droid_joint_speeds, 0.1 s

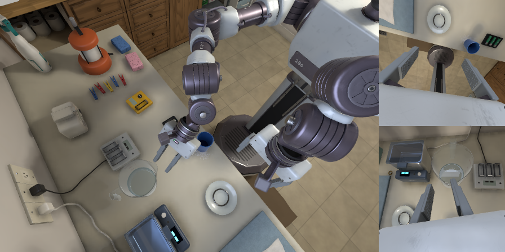R joints 87 17 -77 74 -63 -35 118, 749 -49 178, 69 14 -71, 24 -97 5, 38. L joints 132 11 -124 80 -74 44 152, 556 118 290, 0 0 -100, 0 -100 0, 104. Torso joints 774. Camera 789 78 760, -30 -29 -91, -80 59 7

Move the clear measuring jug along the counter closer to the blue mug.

[0.05, -0.45, -0.16, -0.78, 0.34, 0.12, -0.49, 0.63, 0.00, 0.00, 0.00, 0.01, 0.00, 0.00, 0.01, 0.00, 0.000]
